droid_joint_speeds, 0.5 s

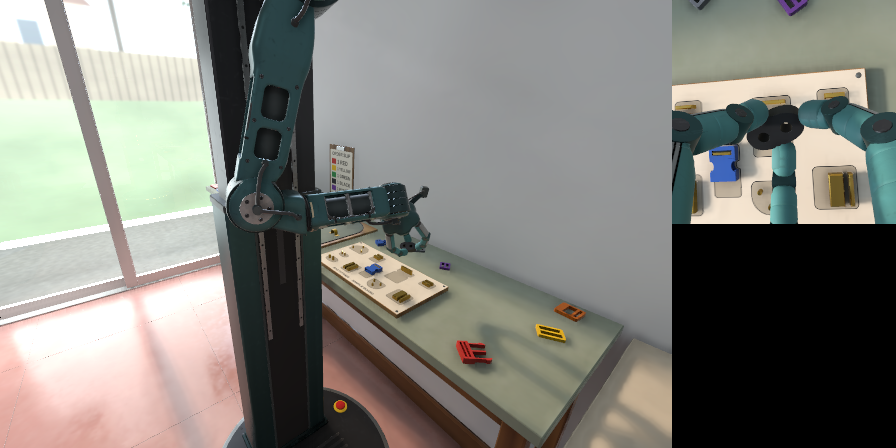R joints -74 -23 115 61 -59 81, 56 315 120, -7 55 -83, 80 -46 -37, 27, tips 0 -22 152, 18 10 152, -20 11 153. Torso joints 786. Base. Camera 536 -273 463, -76 54 -36, 58 81 0

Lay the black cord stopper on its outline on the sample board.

[0.06, 0.01, -0.01, 0.03, -0.05, -0.03, 0.92, 0.000, 0.000, 0.000, 0.000, 0.000, 0.000, 0.000, 0.000, 0.000, 0.000, -0.255, 0.000, 0.005]
